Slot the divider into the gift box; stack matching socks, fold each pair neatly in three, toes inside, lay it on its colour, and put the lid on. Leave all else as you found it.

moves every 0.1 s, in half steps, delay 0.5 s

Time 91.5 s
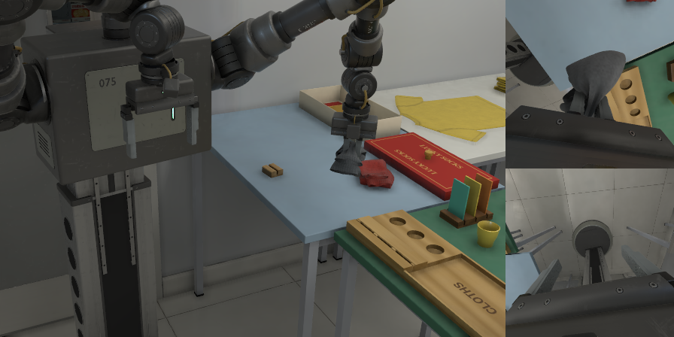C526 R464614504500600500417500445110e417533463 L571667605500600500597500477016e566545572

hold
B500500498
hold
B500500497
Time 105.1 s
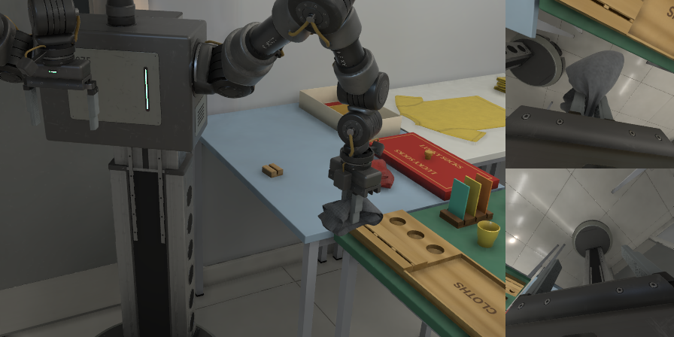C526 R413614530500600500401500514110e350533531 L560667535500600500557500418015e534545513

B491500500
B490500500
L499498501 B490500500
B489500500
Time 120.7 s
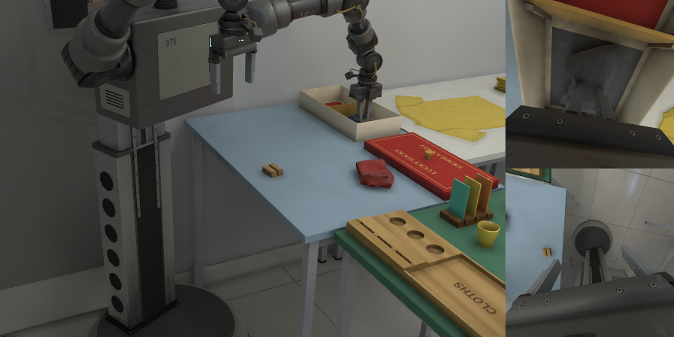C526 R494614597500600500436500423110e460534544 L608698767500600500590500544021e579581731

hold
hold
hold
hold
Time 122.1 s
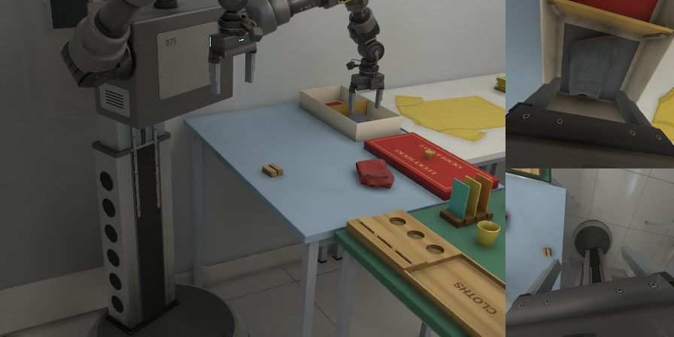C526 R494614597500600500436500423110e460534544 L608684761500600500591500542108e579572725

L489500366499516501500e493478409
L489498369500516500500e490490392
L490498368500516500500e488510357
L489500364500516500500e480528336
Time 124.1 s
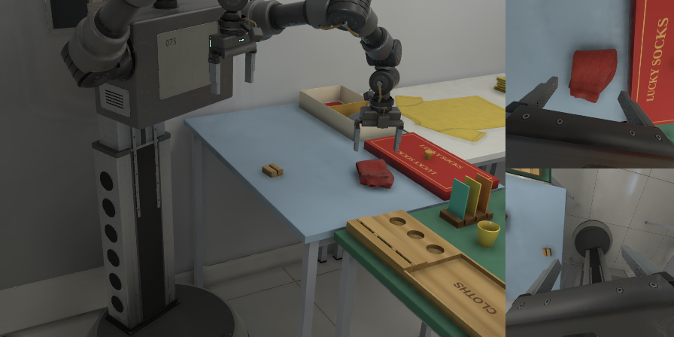C526 R494614597500600500436500423110e460534544 L600683667500600500600500504110e565572636

L499588499e503600486
L497564500499500499460e496586487
L499534499499500499460e495550488
L499512501500500500460
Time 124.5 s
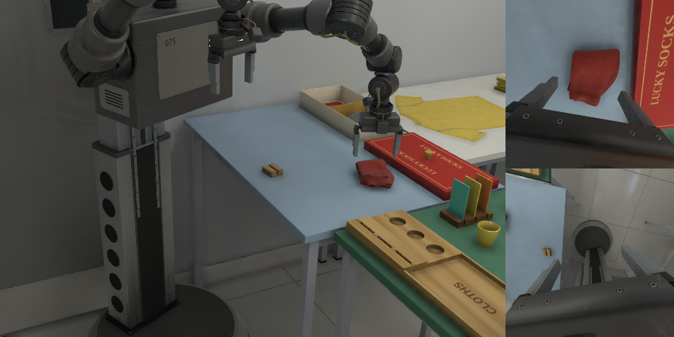C526 R494614597500600500436500423110e460533544 L600689666500600500600500504110e566577635

L499500501500500500460
L499502501500500500490
L500502500500500500490
L500502500500500500490
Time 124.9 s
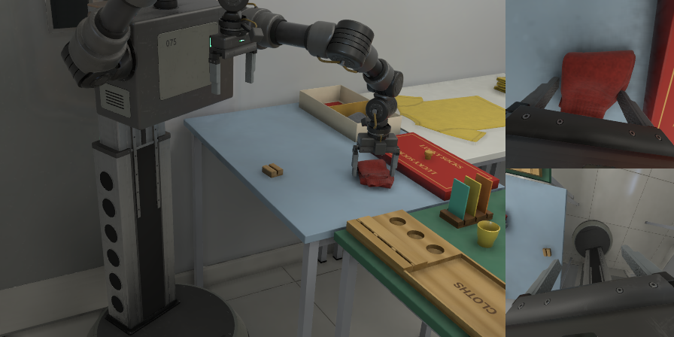C526 R494614597500600500436500423110e460534544 L600705666500600500600500504099e567595632

L500502500500500500490
L500502500499500501490
L500502500499500501490
L500502500500500500490
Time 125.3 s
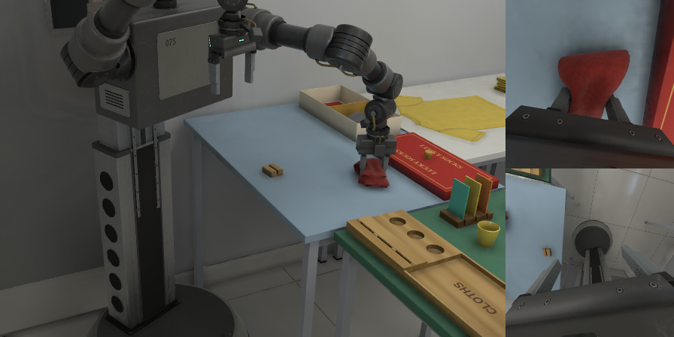C526 R494614597500600500436500423110e460533544 L600705666500600500600500504052e566598632

L500502500501500501490
L499502499501500501490
L500502500500500500490
L500502500500500500490
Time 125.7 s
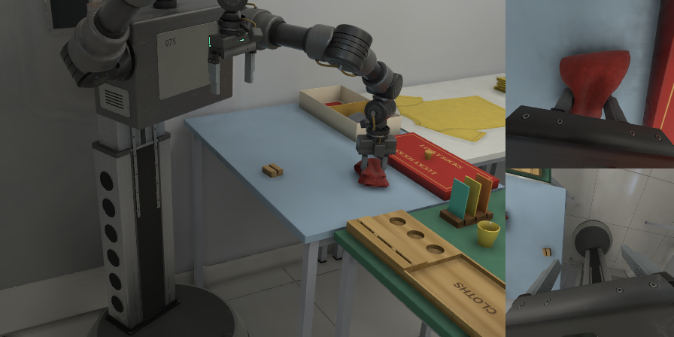C526 R494614597500600500436500423110e460533544 L600705666500600500600500504045e566598632

L500502500499500501490
L500502500499500501490
L499502501500500500490
L499502501500500500491
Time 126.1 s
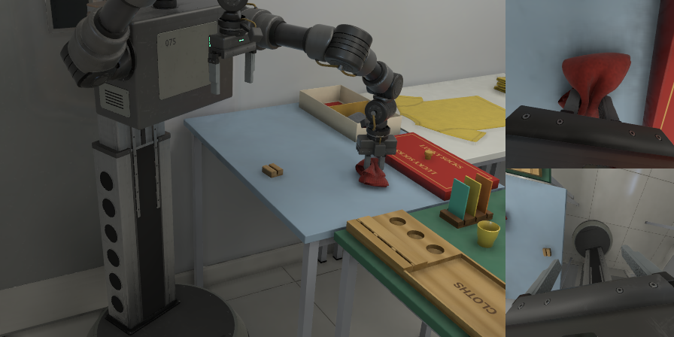C526 R494614597500600500436500423110e460533544 L600705666500600500600500504026e566598632

L500502500500500500491
L500502500501500501491
hold
hold
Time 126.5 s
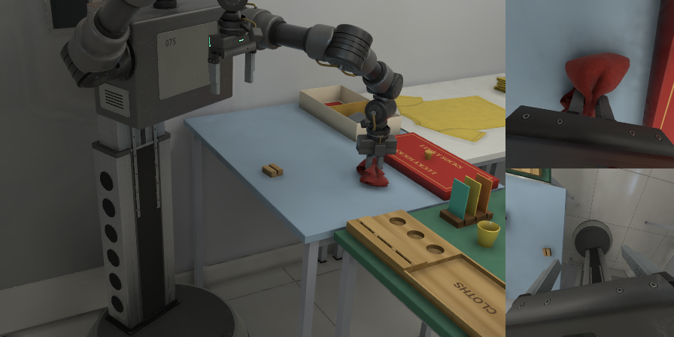C526 R494614597500600500436500423110e460533544 L600705666500600500600500504018e567598632

L500476500
L500444500
L500406500
L498386504
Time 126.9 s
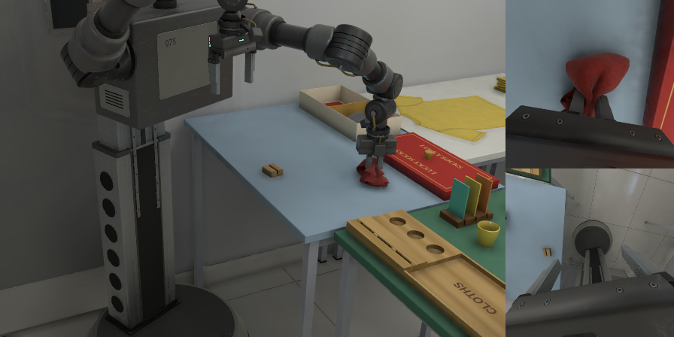C526 R494614597500600500436500423110e460533544 L600705666500600500600500504017e566598632

L496384531499498501500
L492402565499494501500
L491440603499490501500
L489478624500488500500
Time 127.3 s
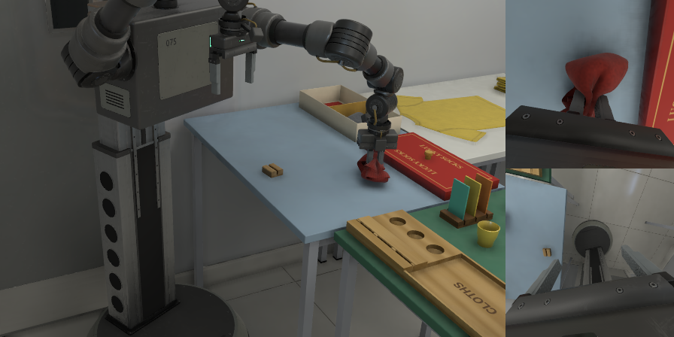C526 R494614597500600500436500423110e460533544 L600699666500600500600500504017e566594631

L489498638501488501500
L487500640501488501500e559500600
L487500637500490500500
L486500638500490500500
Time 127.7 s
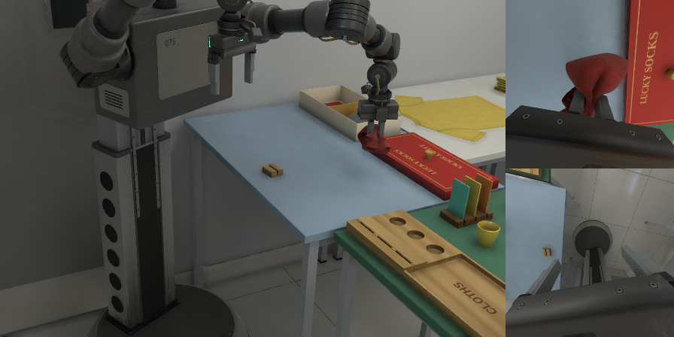C526 R493614597500600500436500423110e460533544 L599678674500600500600500507017e565578633

L487500640500488500500
L487500640500488500500
L487500637500488500500
L486500638503488500500
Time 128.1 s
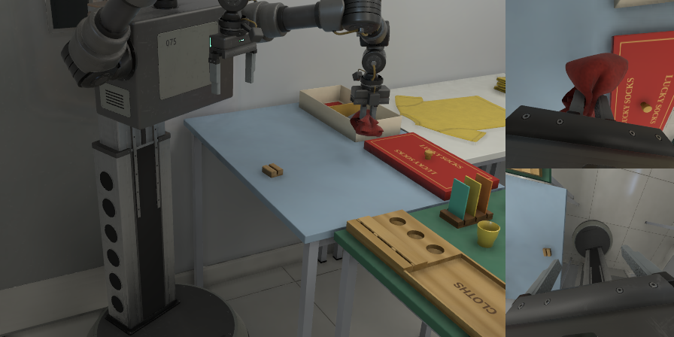C526 R494614597500600500436500423110e460534544 L597677700500600500599500514017e575576649

L487498637503488500500
L486498638501488499500
L487498637500488500500
L487500637500488500500
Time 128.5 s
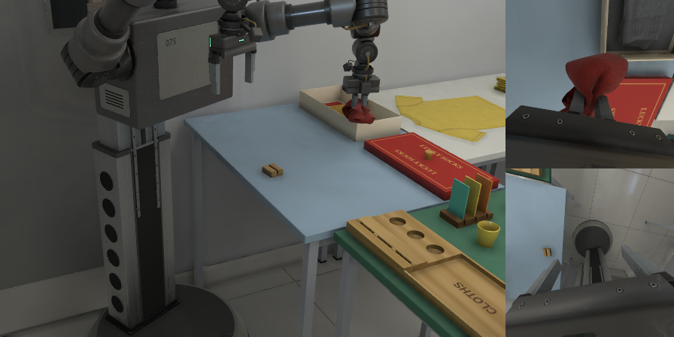C526 R494614597500600500436500423110e460534544 L594677727500600499598500521017e584578672

L487500637500488500500
L486500638501488499500
L486500638501488499500
L487500637501488499500
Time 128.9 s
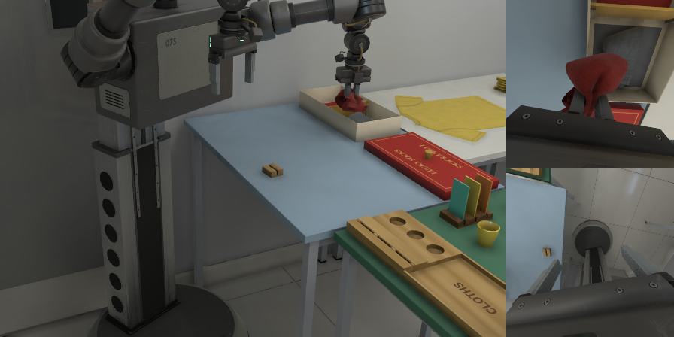C526 R494614597500600500436500423110e460534544 L592677753500600500596500528017e587580696

L489504630501488499500
L488510620501488499500
L492516594501490499500
L493516563
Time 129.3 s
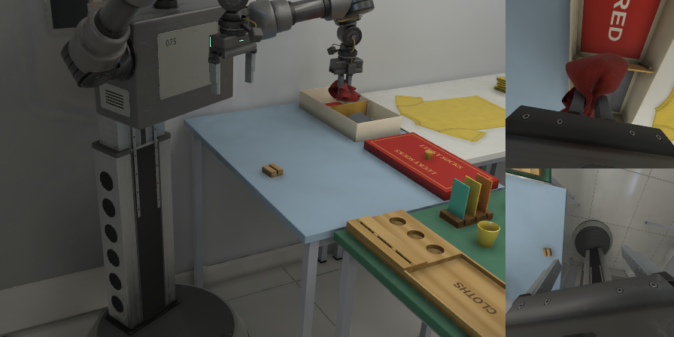C526 R494614597500600500436500423110e460534544 L590677780499600500594501535017e583582722

L499510531501496499500
L501502510
hold
hold
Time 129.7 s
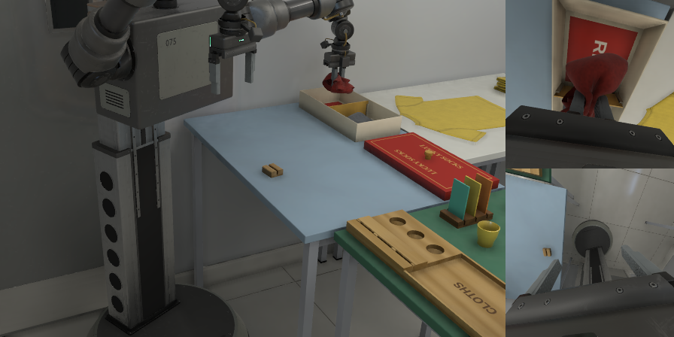C526 R494614597500600500436500423110e460534544 L587678805499600500591501542016e571587747

hold
hold
hold
L500498500500498500500
